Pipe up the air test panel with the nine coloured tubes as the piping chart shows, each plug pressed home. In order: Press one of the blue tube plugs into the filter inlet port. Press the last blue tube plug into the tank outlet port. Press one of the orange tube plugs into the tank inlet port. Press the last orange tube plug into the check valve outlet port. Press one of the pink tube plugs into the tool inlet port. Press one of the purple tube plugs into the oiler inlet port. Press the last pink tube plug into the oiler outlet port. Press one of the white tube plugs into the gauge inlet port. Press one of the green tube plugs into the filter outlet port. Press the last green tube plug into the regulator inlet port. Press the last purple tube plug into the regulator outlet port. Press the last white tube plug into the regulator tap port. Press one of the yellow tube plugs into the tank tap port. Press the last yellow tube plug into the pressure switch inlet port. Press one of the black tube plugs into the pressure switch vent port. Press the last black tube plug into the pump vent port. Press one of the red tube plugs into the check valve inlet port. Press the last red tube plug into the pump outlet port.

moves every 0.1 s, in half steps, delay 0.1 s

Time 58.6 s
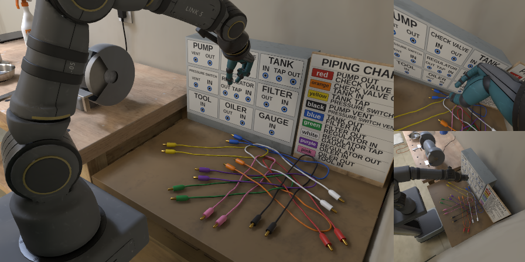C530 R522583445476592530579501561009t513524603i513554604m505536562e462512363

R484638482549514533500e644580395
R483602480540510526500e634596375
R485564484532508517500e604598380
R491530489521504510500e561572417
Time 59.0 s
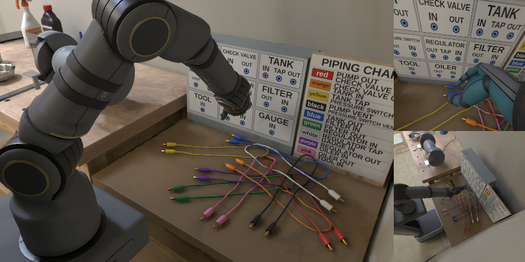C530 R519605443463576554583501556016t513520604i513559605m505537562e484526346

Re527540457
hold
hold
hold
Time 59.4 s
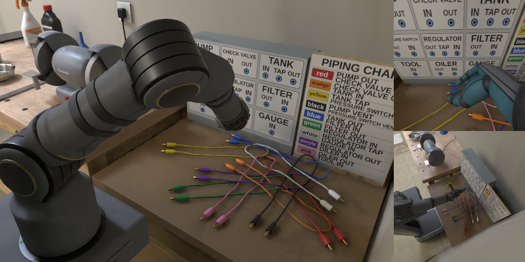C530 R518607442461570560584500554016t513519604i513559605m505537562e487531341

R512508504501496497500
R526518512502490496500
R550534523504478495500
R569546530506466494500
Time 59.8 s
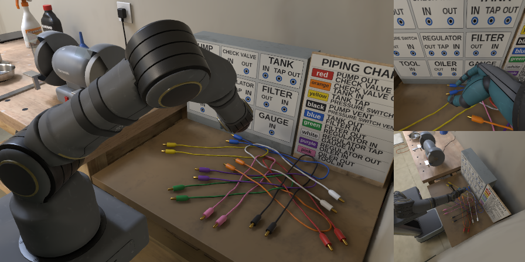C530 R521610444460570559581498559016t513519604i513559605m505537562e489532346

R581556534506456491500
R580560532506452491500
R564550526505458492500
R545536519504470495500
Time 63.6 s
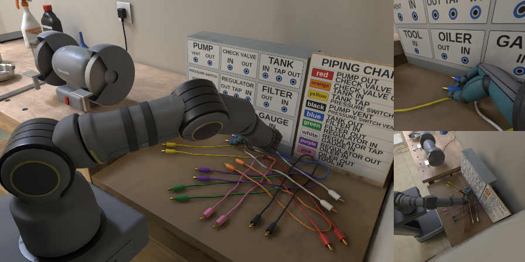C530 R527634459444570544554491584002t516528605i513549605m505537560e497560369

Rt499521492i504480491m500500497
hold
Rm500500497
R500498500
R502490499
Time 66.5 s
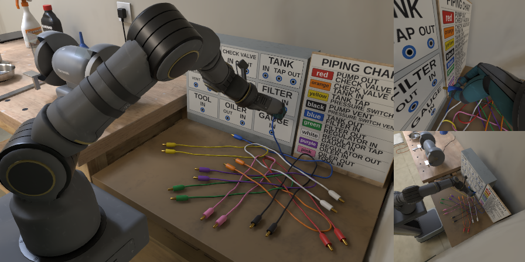C530 R551599439540574554580501440003t515529605i514550606m506538553e486530363

hold
R501500502
hold
hold
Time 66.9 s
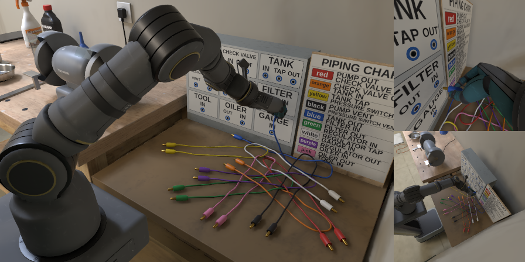C530 R552599439540574553580500440003t514529604i513550606m506538553e486530363

hold
hold
hold
hold
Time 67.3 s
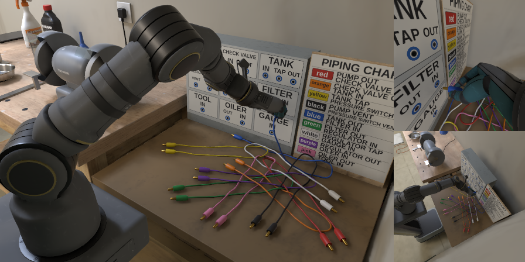C530 R552599439540574553580500440003t514529604i513550606m506538553e486530363

hold
hold
hold
R501500502507506496500
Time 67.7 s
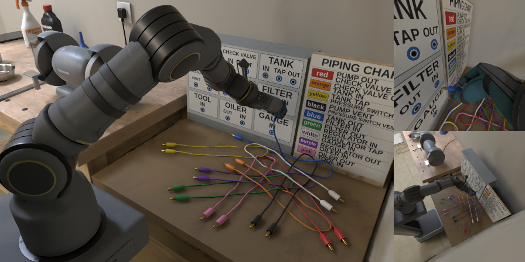C530 R552599439540574553580500440003t514529604i513550606m506538553e486530363

R500500504512510490500e506510506
R500502507518516487500
R500502507518516484500
R502500506
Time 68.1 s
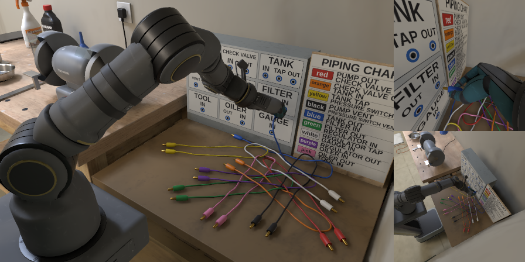C530 R552599440547568556576500435003t514529604i513550606m506538553e487532365

R500500504507506493500
hold
hold
hold
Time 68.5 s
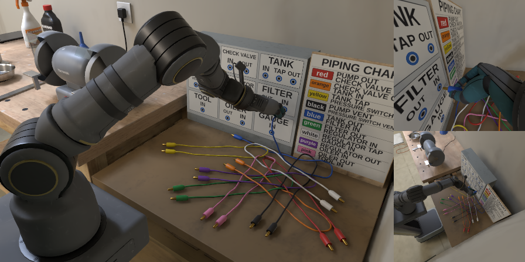C530 R552599441552564557574500432003t514529604i513550606m506538553e487533366

hold
hold
R508500505498500501500
R511502510
R512502511498502501500
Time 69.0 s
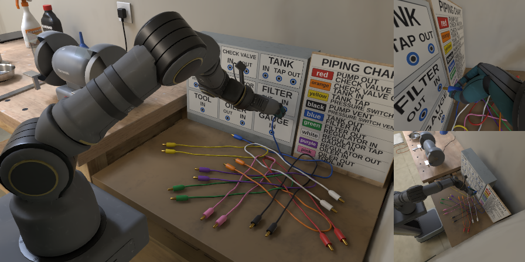C530 R553599441552564556573500432003t514529604i513550606m506538553e487534367

R509500511
R506502506
R507502503
R505500504
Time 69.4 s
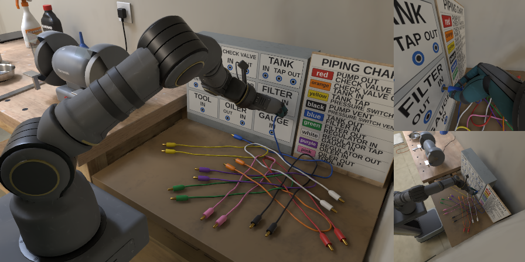C530 R555600443552564556573500431003t514529604i513550606m506538553e488535368

R504498507
R504498507
hold
Rt501510497i502487495
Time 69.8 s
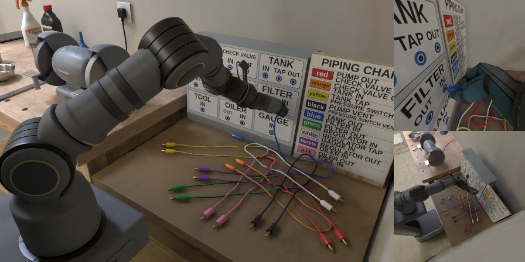C530 R555600444553564556573500431003t514529604i513550606m506538553e488536369

Rt501512496i502485494
Rt502514495i503484493
Rt502517494i504481493
R502498506t502519493i504480492
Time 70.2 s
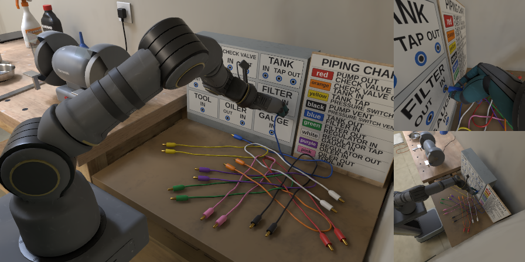C530 R555600444553564556573500431003t514529604i514549605m506538553e488536369

R504498510500504500500t502520492i503479491
R505498516500508500500
R509498518500512500500t503520492
R509500518500514500500
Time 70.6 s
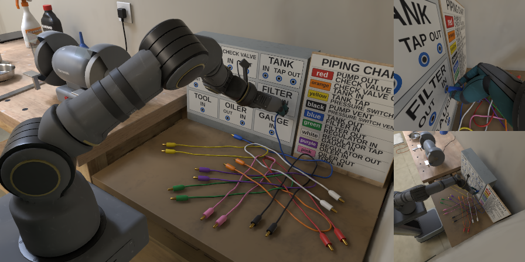C530 R556599445555565553570500429002t513529604i514550606m506538553e488537371

R507498519500512500500
R507500519500510500500
R509500518
Rt508518493
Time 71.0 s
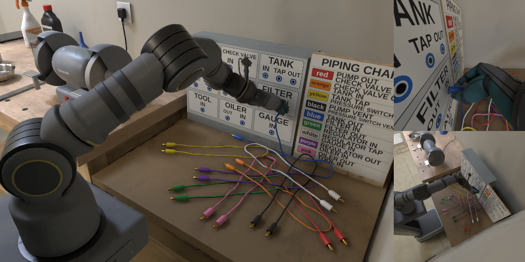C530 R556599446558565549565500424001t510531604i514550606m506538553e488539374

R509502514502500499500
R506502513
hold
hold
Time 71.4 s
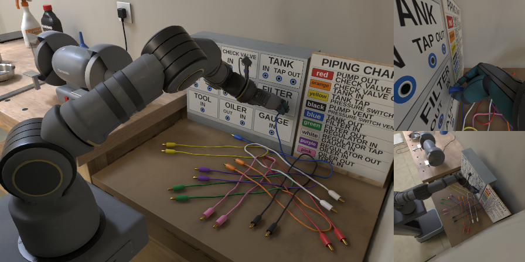C530 R557599447558564549565500424001t511531604i515550606m506538553e488540375

Rt509518493
Rt507514495i501483493
Rt502505499i500494498
Rt500499500i501500500
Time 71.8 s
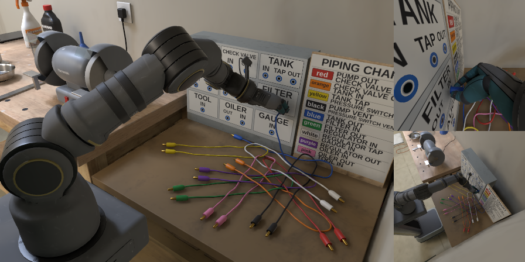C530 R557599447558564550565500424002t511531604i513551606m506538553e488540375

Rt500498500i501501500
Rt501498500i501501500
Rt501497500i500501499
Rt502492501i501504500m500500501
Rt503486501i500508499m500499505
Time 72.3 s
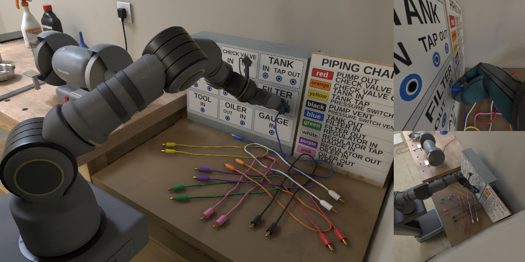C530 R557599447558564550565500424004t509530603i514554606m506538553e488540375

Rt504484501i499506499m500498506
Rt505484501i498503499m500499506
R502498503t507486502m500500505
R498492501t508488502
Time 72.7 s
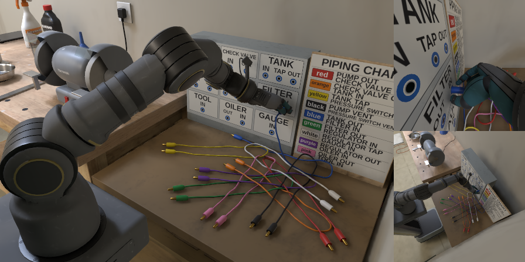C530 R557599447558564550565500424015t509521603i513560605m506536559e488540375

R494484499t509489502i500499500m500500503
R484470494500500500500
R472458489498500501500t509493501
R451456486495496503500t508497501
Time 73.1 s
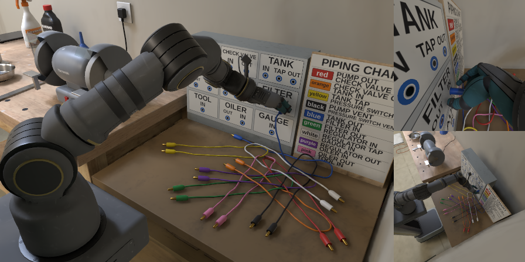C530 R555596446558564550565500424024t514512605i513560605m506536562e487536373

R433468488492492505500t501504500
R418500497488488507500t496508500
R412536511486484509500t495508499e491490501
R421576521485482510500t496506499e506518517
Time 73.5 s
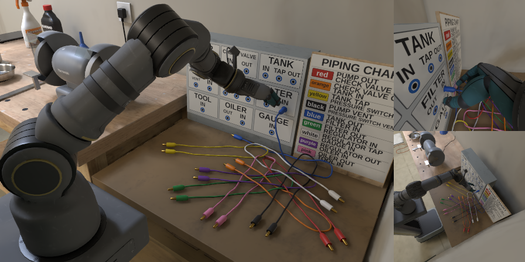C530 R544592445554568549569498428021t516515605i513560605m506536562e483530370

R435604529486480509500t498503500
R451614531488482507500
R464610530489484505500
R477586524492488503500
